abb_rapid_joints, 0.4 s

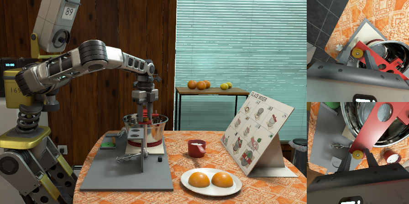R joints 114 26 -115 90 -68 76 103, 476 -111 934, 0 0 -100, 72 69 0, 42. L joints 105 36 -103 92 -78 86 -101, 478 163 933, 0 1 -100, 42 -91 -1, 42. Torso joints 345. Base. Camera 473 -1291 1227, 3 98 -19, 100 -3 1
T_ROB_R: MoveAbsJ [114.0,25.9,-115.4,90.1,-68.0,76.4,102.8], vmax, fine, tool0;
T_ROB_R: g_MoveTo 42.3;
T_ROB_L: MoveAbsJ [105.0,36.3,-103.0,92.1,-78.2,86.0,-101.1], vmax, fine, tool0;
T_ROB_L: g_MoveTo 42.2;
Set_torso [344.8];
Set_base [0.0,0.0,0.0];

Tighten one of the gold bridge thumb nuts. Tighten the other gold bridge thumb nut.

T_ROB_R: MoveAbsJ [109.7,27.3,-109.5,89.6,-72.2,80.4,51.1], vmax, fine, tool0;
T_ROB_L: MoveAbsJ [107.2,35.9,-106.3,92.5,-76.5,83.7,-48.5], vmax, fine, tool0;
Set_base [-0.1,0.0,0.0];
